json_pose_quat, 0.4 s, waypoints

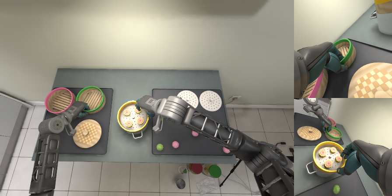R 393 9 181, -6 6 -100, 67 74 0, 43, tips 15 18 124, 24 76 126, 6 76 126, -10 40 66. L 436 346 39, 13 -5 -99, -93 35 -14, 3, tips 15 -35 125, 21 -54 126, 4 -52 126, -12 -53 122. Base. Head 0 69. Camera 216 0 818, 36 0 -93, 0 -100 0
{"right": {"position": [0.393, 0.009, 0.181], "rotation": [0.040, -0.359, -0.932, -0.016], "gripper": 0.043, "thumb": [0.015, 0.018, 0.124], "index": [0.024, 0.076, 0.126], "middle": [0.006, 0.076, 0.126], "ring": [-0.010, 0.040, 0.066]}, "left": {"position": [0.436, 0.346, 0.039], "rotation": [0.040, -0.568, 0.820, -0.060], "gripper": 0.003, "thumb": [0.015, -0.035, 0.125], "index": [0.021, -0.054, 0.126], "middle": [0.004, -0.052, 0.126], "ring": [-0.012, -0.053, 0.122]}, "base": [0.000, 0.000, 0.000], "head": [0.000, 1.200]}

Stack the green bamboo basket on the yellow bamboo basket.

{"right": {"position": [0.436, -0.083, 0.163], "rotation": [0.028, -0.382, -0.924, -0.009], "gripper": 0.042}, "left": {"position": [0.436, 0.346, 0.065], "gripper": 0.001, "thumb": [0.020, -0.073, 0.104], "index": [0.019, -0.031, 0.114], "middle": [0.005, -0.042, 0.119], "ring": [-0.012, -0.044, 0.119]}}
